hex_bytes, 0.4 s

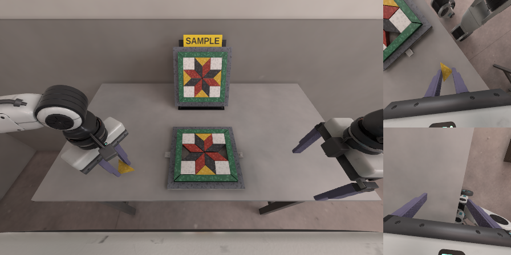R 340 414 155, 0 100 0, 0 0 -100, 128. L -220 438 178, 0 100 0, -50 -1 -86, 31. Base. Head 0 53. Camera 500, 0 79 61, 100 0 0

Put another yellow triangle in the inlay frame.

800800800800800800000B7D4C980B7FE7E5BC8D43800800800800800
